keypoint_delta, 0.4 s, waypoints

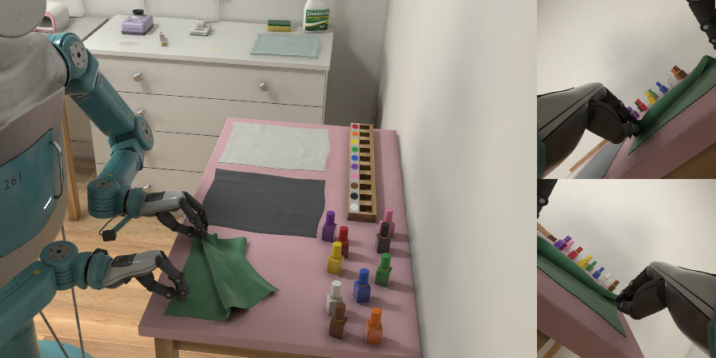R -136 764 888, 76 64 -10, 64 -76 -7, 0, tips 13 39 123, 21 48 125, 4 49 124. L -116 765 1088, 76 64 -10, -64 77 8, 0, tips 17 -33 124, 21 -46 124, 4 -42 123. Base. Camera 1560, 1 51 86, 100 -3 0

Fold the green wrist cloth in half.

R510481499460541508519484501t500475501i502530503m499526502 L500500500t503464483i496524485m501508494
